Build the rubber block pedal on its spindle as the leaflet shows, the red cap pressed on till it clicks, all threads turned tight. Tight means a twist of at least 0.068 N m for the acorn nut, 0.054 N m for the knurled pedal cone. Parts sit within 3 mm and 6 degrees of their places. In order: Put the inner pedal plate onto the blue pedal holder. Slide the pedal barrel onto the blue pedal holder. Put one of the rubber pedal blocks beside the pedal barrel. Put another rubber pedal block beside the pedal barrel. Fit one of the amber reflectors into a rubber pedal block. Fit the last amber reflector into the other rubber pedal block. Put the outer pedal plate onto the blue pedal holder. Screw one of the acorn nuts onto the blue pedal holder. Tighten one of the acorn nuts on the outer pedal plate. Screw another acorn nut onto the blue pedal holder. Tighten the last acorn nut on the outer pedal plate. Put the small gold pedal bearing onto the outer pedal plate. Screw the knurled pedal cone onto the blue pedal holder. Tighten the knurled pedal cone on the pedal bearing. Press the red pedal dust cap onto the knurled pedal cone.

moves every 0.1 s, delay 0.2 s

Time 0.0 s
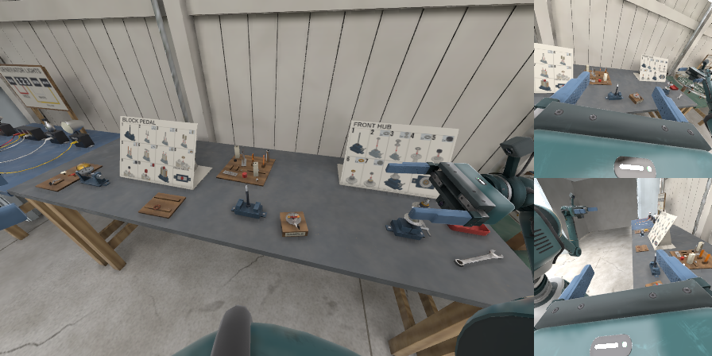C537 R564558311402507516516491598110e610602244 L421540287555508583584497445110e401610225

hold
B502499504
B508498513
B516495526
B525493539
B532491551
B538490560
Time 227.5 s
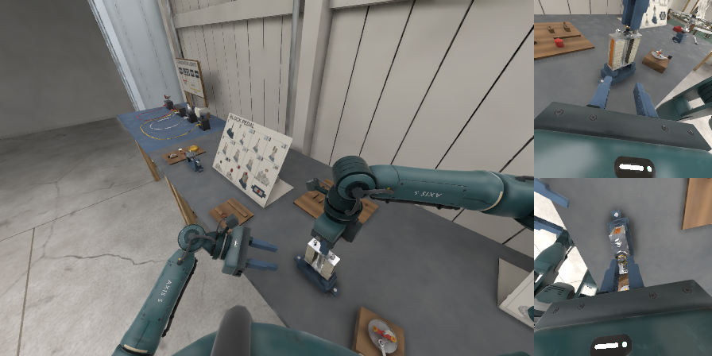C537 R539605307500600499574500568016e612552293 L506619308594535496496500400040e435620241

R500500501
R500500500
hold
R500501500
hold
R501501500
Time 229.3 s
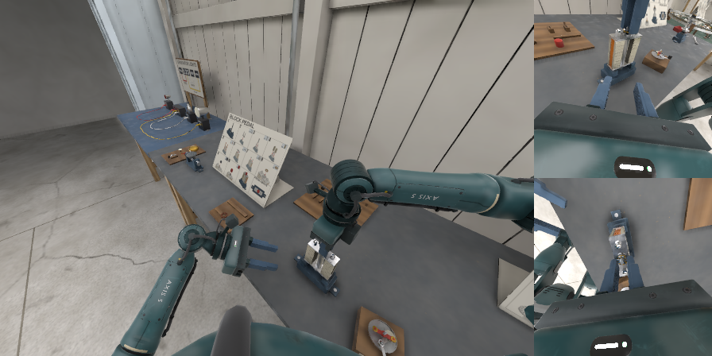C537 R539608307500600499574500567016e612553293 L506619308594535496496500400040e435620241

hold
hold
R500500500500500500510
R500500500500500500507
hold
R500500500
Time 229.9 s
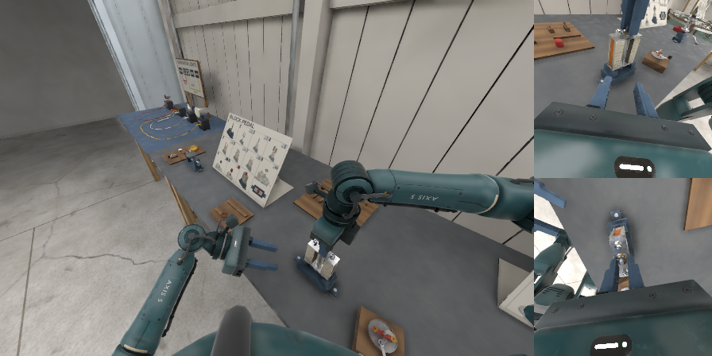C537 R539608307500600499574500567016e612554293 L506619308594535496496500400040e435620241

hold
hold
R500489500
R501478501500499500500
R507474503500496500500
R514477506500493500500
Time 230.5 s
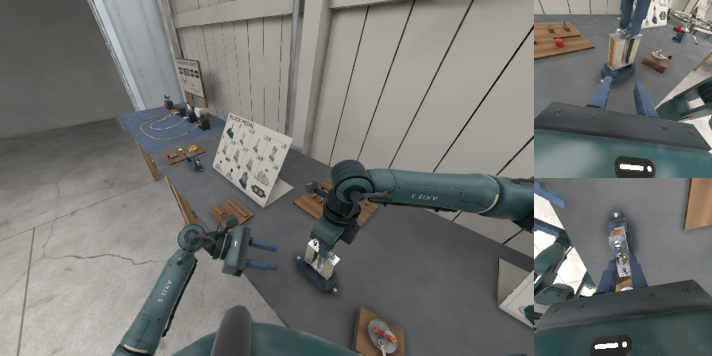C537 R539608307500600499574500567023e612553293 L506619308594535496496500400040e435620241

R523483511500488500500
R528489514500484500510
R531493515500483500500
R532493515500483500500
R532493515500483499500
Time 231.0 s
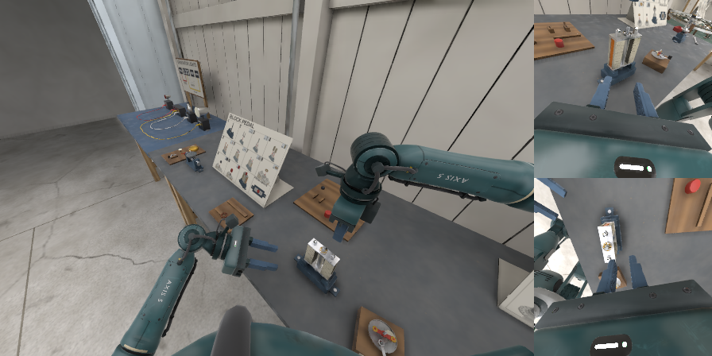C537 R547596312500600500561500579025e617549287 L506619308594535496496500400040e435620241

R530493515500483499500
R525495512500486500500
R519496509500489500500
R511498505
hold
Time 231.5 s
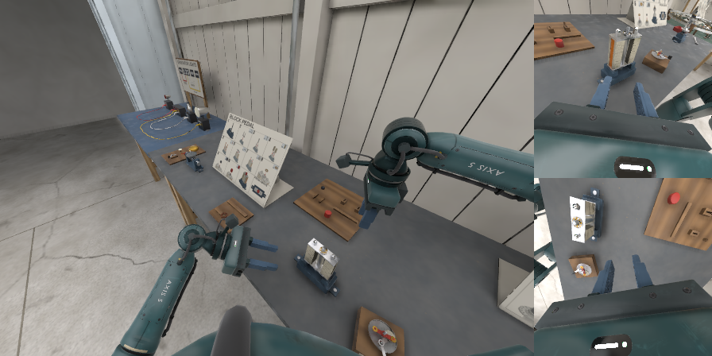C537 R562593319500600500538500593033e624547277 L506619308594535496496500400040e435620241

hold
hold
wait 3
R499500499
hold
hold
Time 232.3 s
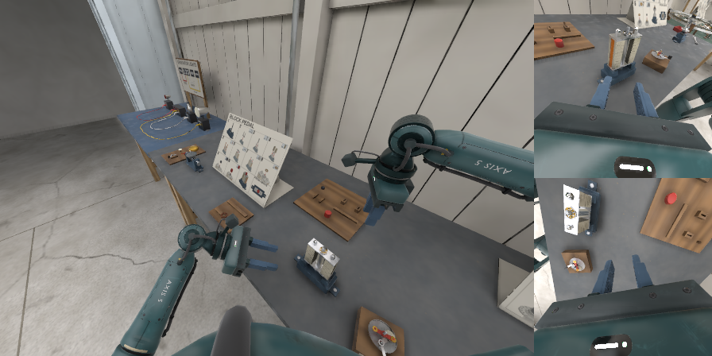C537 R566592320500600500531500595033e625547276 L506619308594535496496500400040e435620241

hold
B503502505
B513507518
B526515536
R498501503 B537522552
B542526561
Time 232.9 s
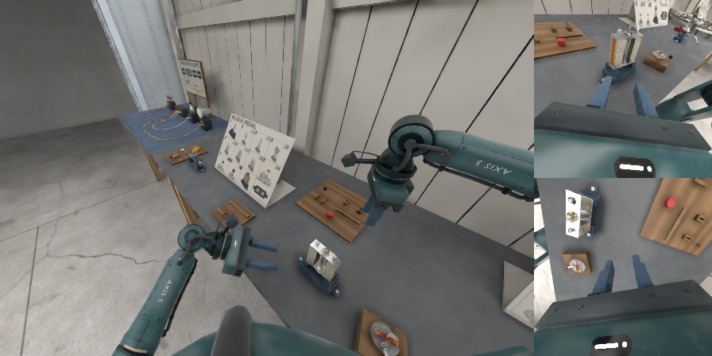C537 R565592320500600500531500595033e624547277 L506619309594535496496501400040e434620242

B543527563
B538524556
B530518543
B517509524
hold
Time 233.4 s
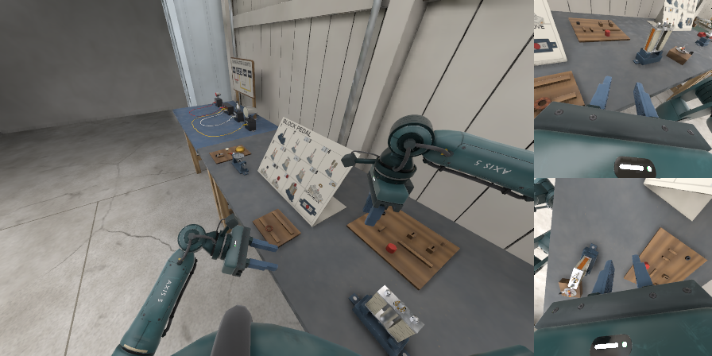C537 R566592320500600499531501595033e625547276 L506619308594535496496500400040e435620241

hold
hold
hold
hold
hold
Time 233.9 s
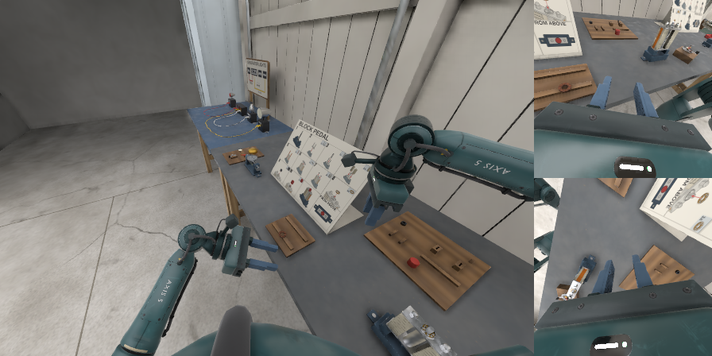C537 R566592320500600500531500595033e625547276 L506619309594535496496500400040e435620241

hold
R510501505503497498500
R521502511506494496500
R530502516509491495500
R534502519511489494500
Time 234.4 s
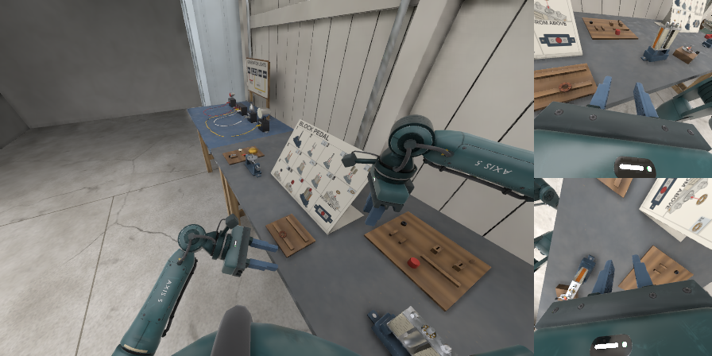C537 R567592321501600501530498596033e625547275 L506619308594535496496500400040e435620241

R535502519512489493500
R534503518512489492500
R533505518512489492500
R531507518511489493500
R530510516506488496500
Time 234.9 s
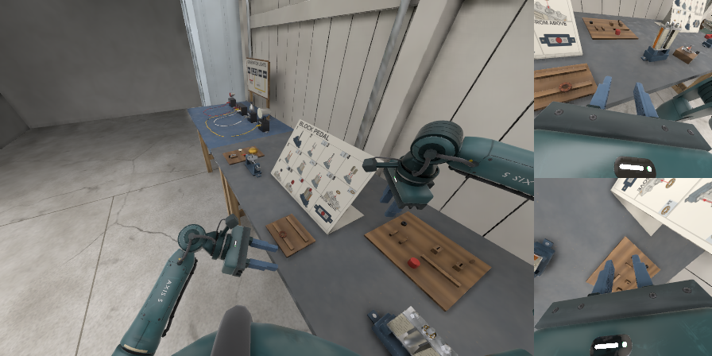C537 R584593330510597521510478597033e630547265 L506619308594535496496500400040e435620241

R529513514500487498500
R529516513495486499500
R528519512492485500500
R528522512490485501500
R528524512490485501500
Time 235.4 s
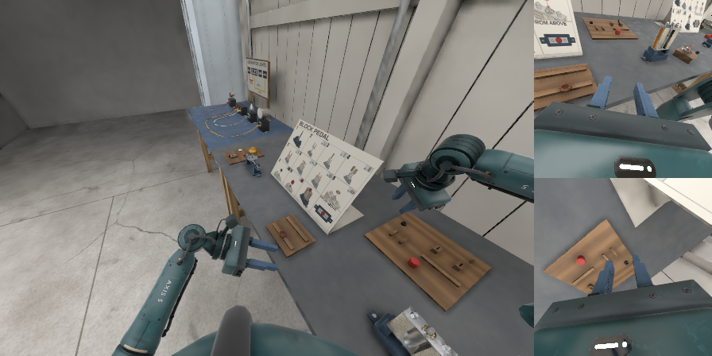C537 R598598338511594531489470595033e632547258 L506619308594535496496500400040e435620241

R527524511490485500500
R526524510490485500500
R527526511490486501500
R529528511491486501500
R526527510491486500500e488506524
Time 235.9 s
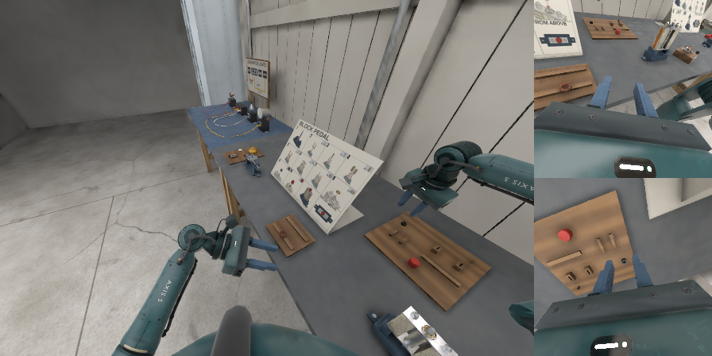C537 R615612345502599514461488591033e630549265 L506619308594535496496500400040e435620241

R522524508492488500500e487506524
R516518507496493500500
R511516504
R506509503500499499500
hold
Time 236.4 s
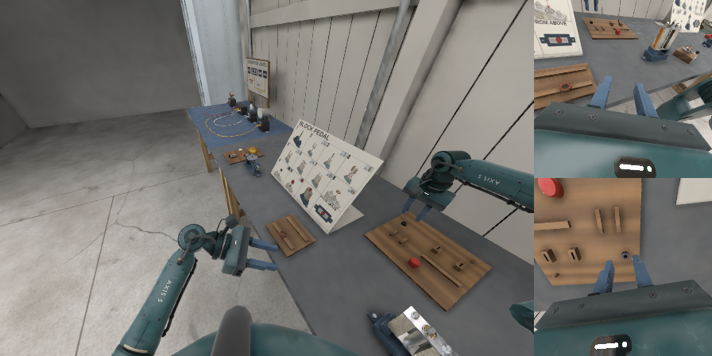C537 R626624349499600500443499582033e624553276 L506619308594535496496500400040e435620241

hold
R500500500
hold
hold
R501500500
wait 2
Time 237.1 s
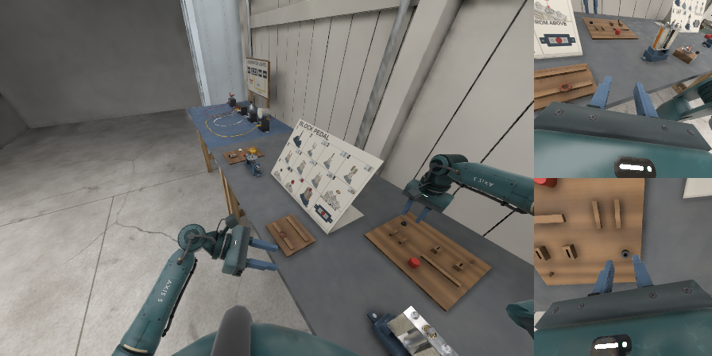C537 R628627350500600500442500581033e623554278 L506619308594535496496500400040e435620241

hold
R500512502
R500523504
R500526503
R500520502
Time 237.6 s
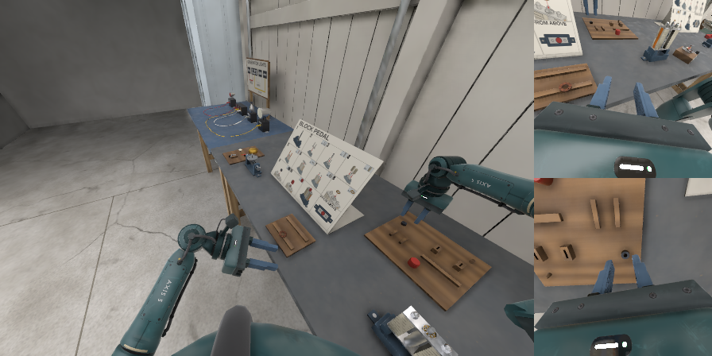C537 R629630351500600500442500581033e623555279 L506619308594535496496500400040e435620241

R500511500
hold
hold
hold
R500500500500500500467
hold
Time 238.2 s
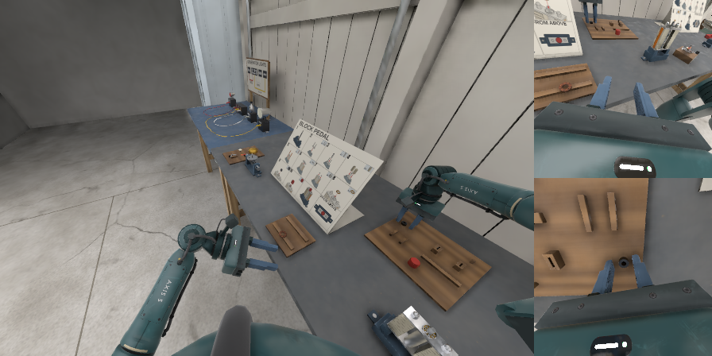C537 R629637351500600500442500581033e621558281 L506619308594535496496500400040e435620241

hold
hold
hold
hold
hold
